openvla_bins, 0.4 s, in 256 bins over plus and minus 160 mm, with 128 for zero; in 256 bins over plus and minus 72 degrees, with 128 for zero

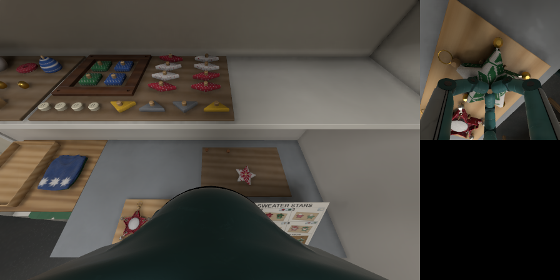R -217 426 712, 0 57 82, 1 82 -57, 7, tips 0 -12 135, 10 6 135, -10 6 135. Base. Camera 877, 0 -57 -83

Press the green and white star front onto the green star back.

128 133 135 128 128 128 0 128 128 128 128 128 128 128 128 128 128 128 128
